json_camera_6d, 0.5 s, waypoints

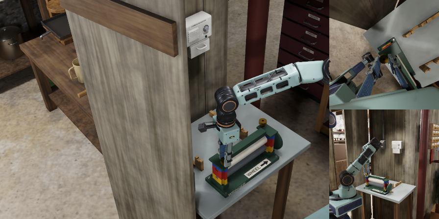R 222 178 1546, 8 75 66, -32 -60 73, 29. Base. Camera 2114, -8 -75 -65
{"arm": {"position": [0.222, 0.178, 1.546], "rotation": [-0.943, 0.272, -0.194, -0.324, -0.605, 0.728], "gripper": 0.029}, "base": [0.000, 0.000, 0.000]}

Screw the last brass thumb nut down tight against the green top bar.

{"arm": {"position": [0.220, 0.180, 1.545], "rotation": [-0.694, -0.431, 0.576, 0.715, -0.502, 0.486], "gripper": 0.000}, "base": [0.000, 0.001, 0.000]}
